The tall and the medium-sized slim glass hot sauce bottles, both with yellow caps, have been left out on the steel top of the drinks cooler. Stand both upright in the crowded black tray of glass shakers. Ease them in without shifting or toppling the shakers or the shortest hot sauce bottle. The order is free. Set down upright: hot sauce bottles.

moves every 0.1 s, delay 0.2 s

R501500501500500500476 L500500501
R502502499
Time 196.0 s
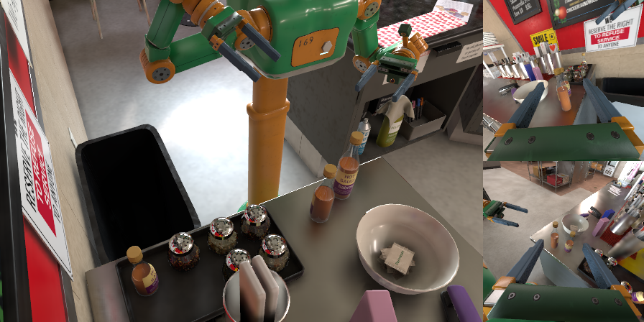C547 R511610417574550456451496413080e447626447 L575637432439507421422512561080e597665515

R504507494
R508513487 L501500501
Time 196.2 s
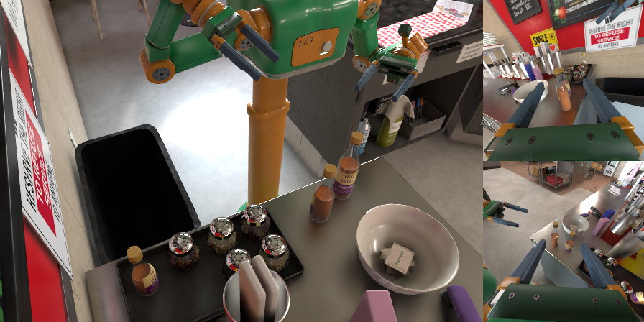C547 R511610416574550456451496413061e447626447 L575637432439507421422512561080e597665515

R512519479501500501500
R515524472502501501500
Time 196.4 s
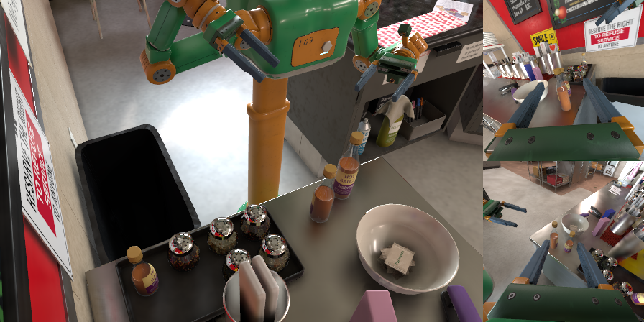C547 R512612414574550456451497413056e447627447 L575637432439507421422512561080e598665515

R518529467502502502500
R520533467502502502500
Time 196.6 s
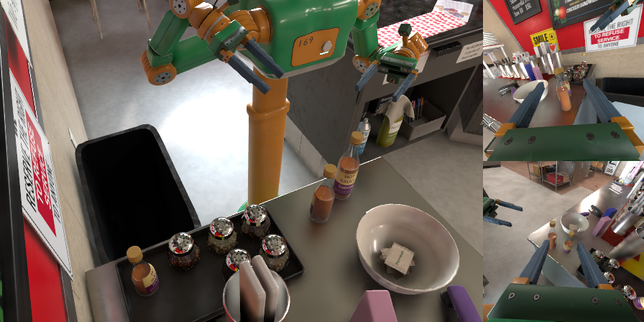C547 R515616409574552457451497413056e447628448 L575637432439507421422512561080e598665515

R522534469502502501500
R524535473501502501500
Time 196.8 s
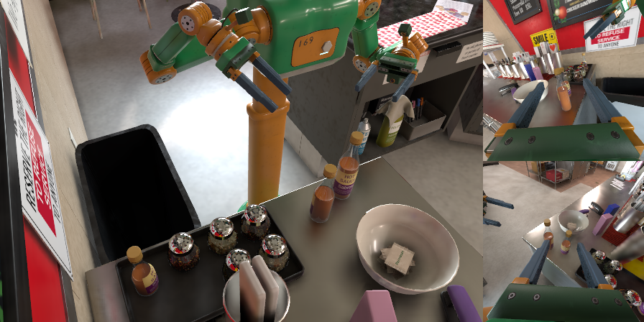C547 R519623402573554457450498413056e447628448 L575637432439507421422512561080e598665515

R526535477501502502500
R525532481501502501500
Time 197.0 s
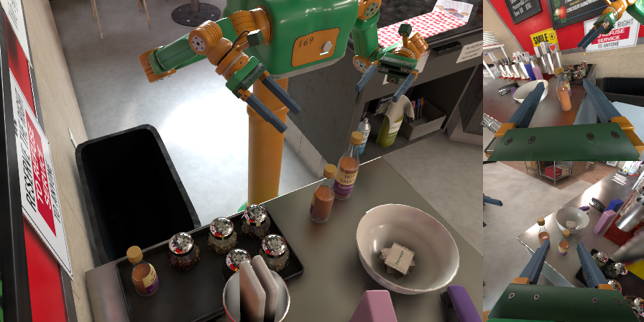C547 R524630395572555458449500414056e447626447 L575637432439507421422512561080e598665515

R522527485501501501500
R518520488
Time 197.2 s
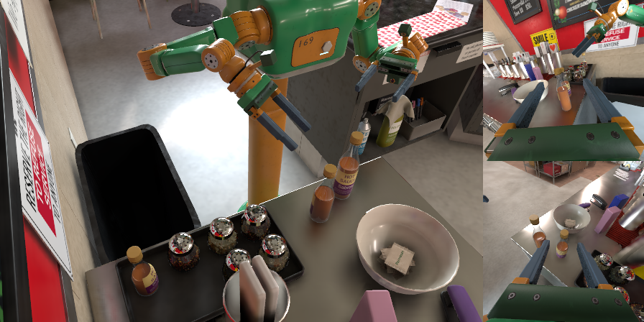C547 R530638390570557458448500414056e448622444 L575637432439507421422512561080e598665516

R514513492
R508507496
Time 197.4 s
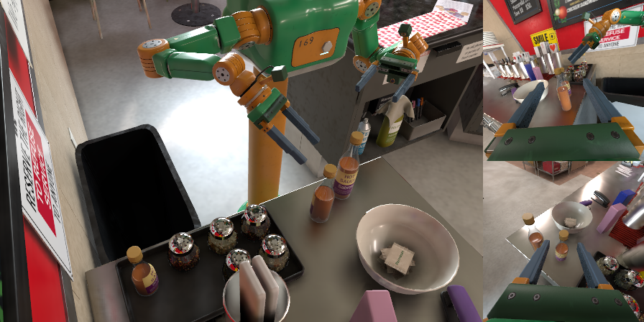C547 R534643387570558458448500414056e449618440 L576637432439507421422512561080e598665516

R503503499
hold
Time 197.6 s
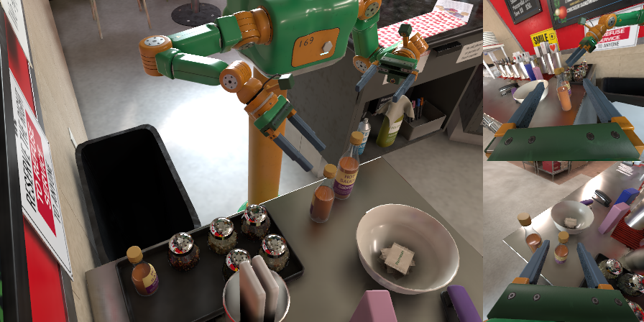C547 R537646385570558458448500414056e451614437 L576637432439507421422512561080e597665516

hold
hold
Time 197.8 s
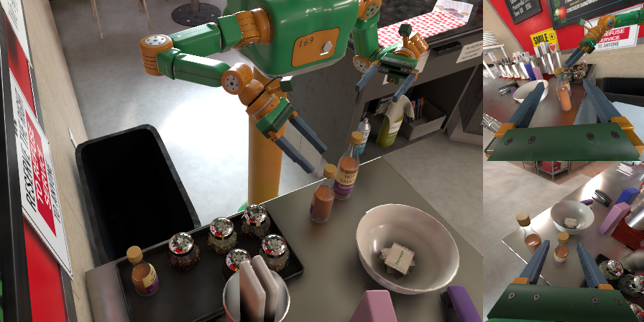C547 R537646385570558457448500415056e451613436 L576637432439507421422512561080e597665516

hold
hold
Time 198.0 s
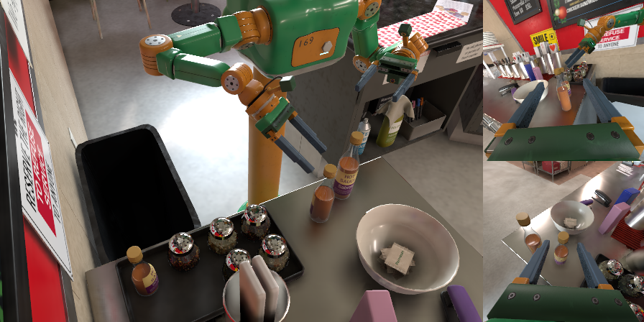C547 R537646385570557457448500415056e451613436 L575637432439507421422512561080e598665516

R500499502
hold
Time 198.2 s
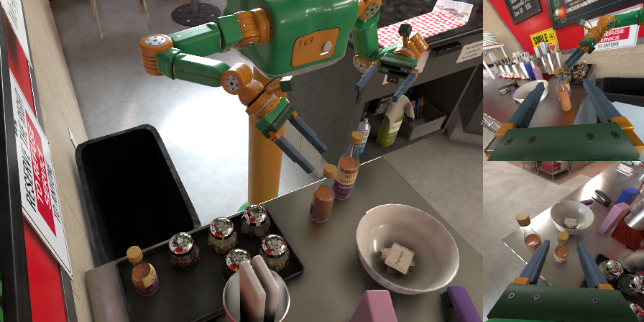C547 R537646385570557457448500415056e451613436 L576637432439507421422512561080e598665516

hold
R501500501
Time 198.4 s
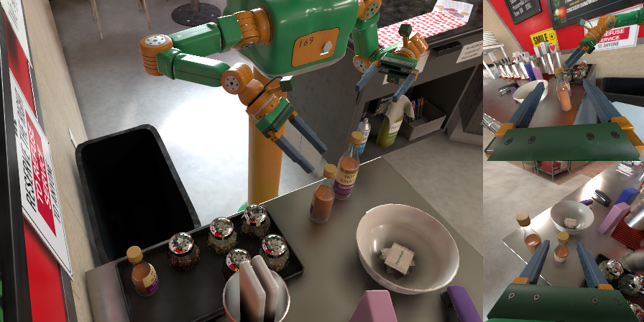C547 R537646385570557457448500415056e451613436 L576637432439507421422512562080e598665516

R504503498
R509506496
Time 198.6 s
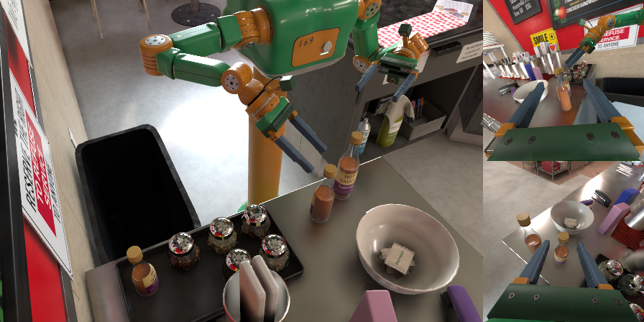C547 R537646385570557457448500415056e451613436 L575637432439507421422512562080e598665516

R514510493
R518513491
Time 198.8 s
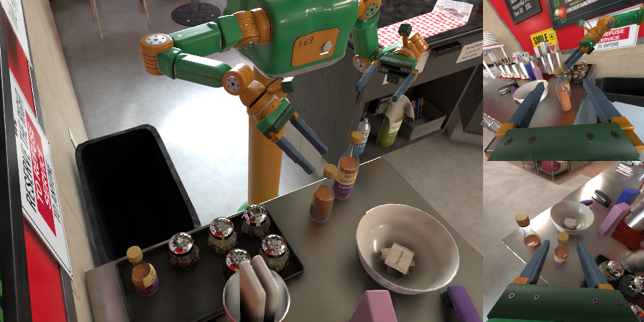C547 R538647384570557457448500415056e452612435 L575637432439507421422512561080e598665516

R518514491
R516512493
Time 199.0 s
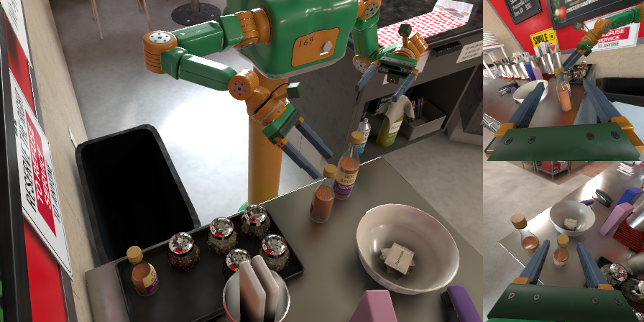C547 R541649382570558457448499415056e454609432 L575637432439507421422512561080e598665516

R512509495
R508506497e510493492
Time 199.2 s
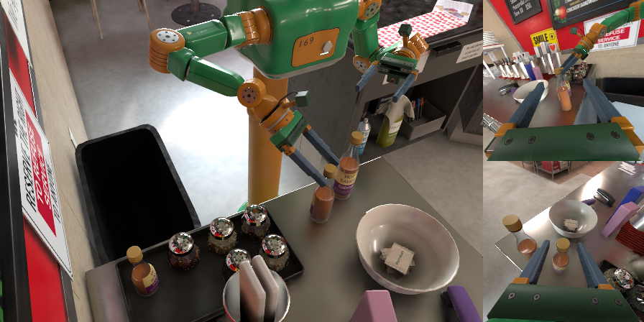C547 R545652380570558457448499415056e458606428 L576637432439507421422511561080e598665516

R503502500501500499500
R501500501
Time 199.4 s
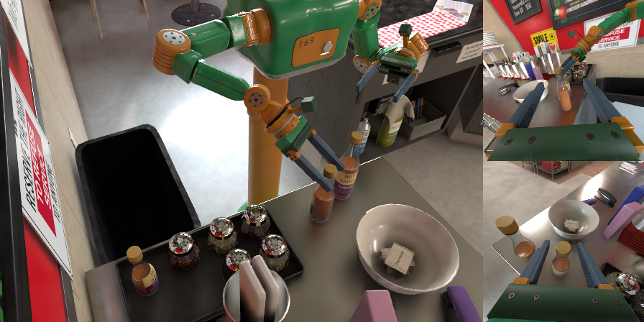C547 R548654378570557457448499415056e461605425 L576637432439507421422511561080e597665516

hold
hold
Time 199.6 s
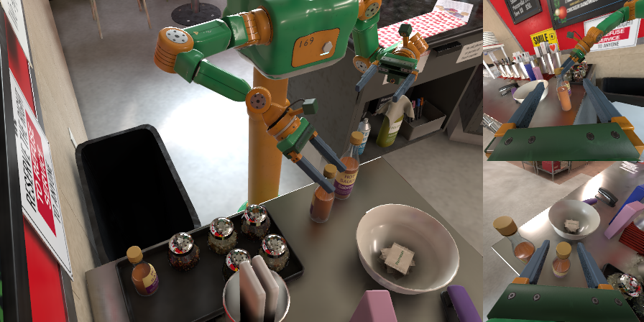C547 R548654378570557458448500415056e462603425 L576637432439507421422511561080e598665516

R500500501499500500460
R500500501499500500460
